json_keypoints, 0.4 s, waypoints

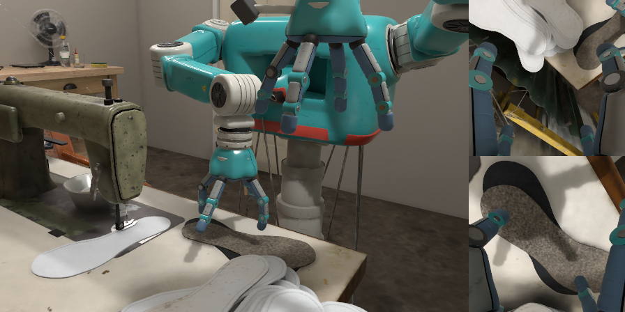R 489 80 44, 6 1 -100, -7 100 0, 105, tips 0 -59 123, 95 0 110, 0 59 123, -95 0 109. L 599 271 269, 0 0 -100, 0 -100 0, 126, tips 0 73 123, 73 0 123, 0 -73 123, -73 0 123. Camera 1008 433 348, -79 -53 -29, -56 83 2
{"right": {"points": [481.4, 79.0, 164.2, 493.1, 17.6, 44.2, 484.2, 142.4, 44.6], "thumb": [0.0, -59.1, 123.4], "index": [94.9, 0.0, 109.8], "middle": [0.0, 59.3, 123.3], "ring": [-95.3, 0.0, 109.5]}, "left": {"points": [599.2, 271.1, 389.3, 599.4, 198.1, 269.3, 599.3, 344.2, 269.3], "thumb": [0.0, 72.7, 123.1], "index": [72.8, 0.0, 123.1], "middle": [0.0, -72.8, 123.1], "ring": [-72.8, 0.0, 123.1]}}

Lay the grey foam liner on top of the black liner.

{"right": {"points": [425.0, 23.4, 254.1, 436.1, -30.9, 130.8, 424.4, 92.9, 138.2], "thumb": [0.0, -59.3, 123.4], "index": [96.9, 0.0, 107.8], "middle": [0.0, 58.4, 123.5], "ring": [-96.9, 0.0, 107.9]}, "left": {"points": [599.5, 271.0, 389.1, 599.4, 198.0, 269.1, 599.5, 344.1, 269.1]}}
